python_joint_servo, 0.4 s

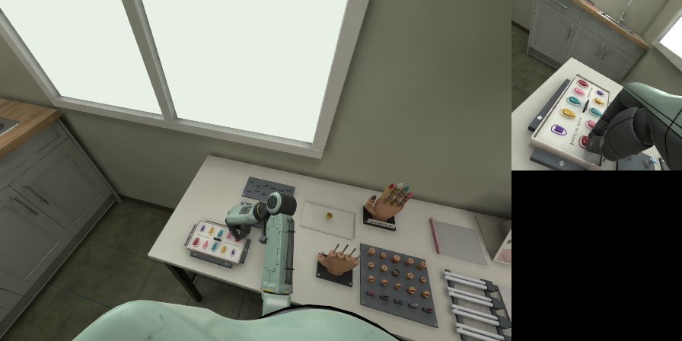R joints -35 7 104 40 -100 -60, 337 355 49, -12 1 -99, -31 95 5, 0, tips 19 48 149, 22 62 150, 8 52 82, -13 50 73. Torso joints 669. Base. Head 41 49. Camera 88 50 847, 50 44 -75, 66 -75 0
arm.servo_j([-0.617, 0.119, 1.809, 0.704, -1.739, -1.049])
arm.gripper.move(0.000)
arm.move_thumb(0.019, 0.048, 0.149)
arm.move_index(0.022, 0.062, 0.150)
arm.move_middle(0.008, 0.052, 0.082)
arm.move_ring(-0.013, 0.050, 0.073)
torso.move(0.669)
base.move(0.000, 0.000, 0.000)
head.move(0.719, 0.848)

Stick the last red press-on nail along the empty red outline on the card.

arm.servo_j([-0.565, 0.085, 1.905, 0.690, -1.716, -1.143])
arm.gripper.move(0.005)
arm.move_thumb(0.019, 0.039, 0.149)
arm.move_index(0.020, 0.075, 0.151)
arm.move_middle(0.008, 0.052, 0.089)
arm.move_ring(-0.013, 0.048, 0.079)
head.move(0.717, 0.849)
